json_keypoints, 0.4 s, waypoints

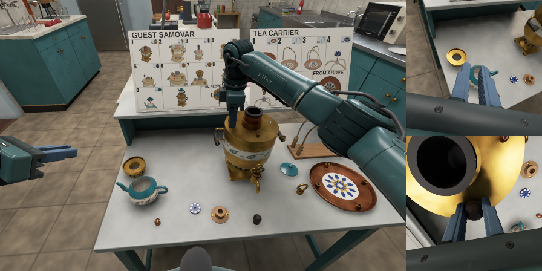R 605 -111 992, 0 -3 -100, -100 8 0, 24. L 423 294 1048, 72 -38 -58, -46 -89 0, 14. Base. Camera 114 -3 1347, 76 -2 -64, -3 -100 0
{"right": {"points": [606.0, -108.1, 1111.8, 627.2, -112.9, 991.8, 583.6, -109.2, 991.9]}, "left": {"points": [335.9, 339.6, 1117.3, 414.7, 279.0, 1048.1, 430.5, 309.0, 1048.0]}, "base": [0.0, 0.0, 0.000]}

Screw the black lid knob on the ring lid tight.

{"right": {"points": [606.3, -107.7, 1111.9, 628.6, -129.2, 992.3, 582.6, -92.6, 991.6]}, "left": {"points": [335.3, 339.8, 1117.1, 414.3, 278.7, 1048.4, 430.2, 308.6, 1048.5]}, "base": [-0.2, 0.1, 0.000]}
